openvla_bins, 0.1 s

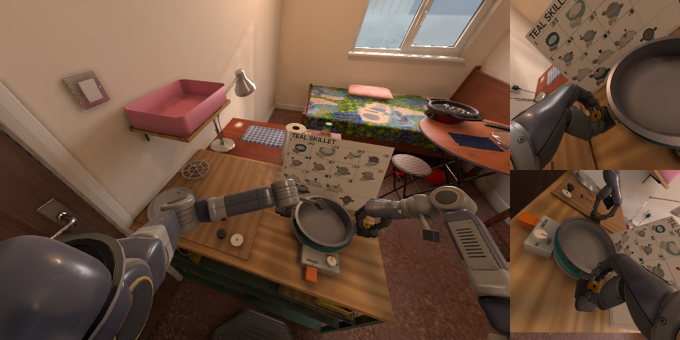R 401 199 612, 1 72 69, -84 -37 40, 17, tips 14 29 124, 24 60 125, 7 62 126, -9 40 59, -21 40 53. L 131 143 671, -1 73 69, -34 65 -68, 18, tips 16 -29 124, 24 -61 125, 6 -62 125, -9 -40 58, -21 -40 52. Base. Camera 674, 0 -72 -69

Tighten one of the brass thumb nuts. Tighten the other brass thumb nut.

128 128 128 128 155 155 6 128 129 128 128 128 128 128 127 128 128 128 128 128 128 128 128 128 128 128 155 154 7 128 127 128 128 129 128 128 128 128 127 128 127 128 127 127 128 128 128
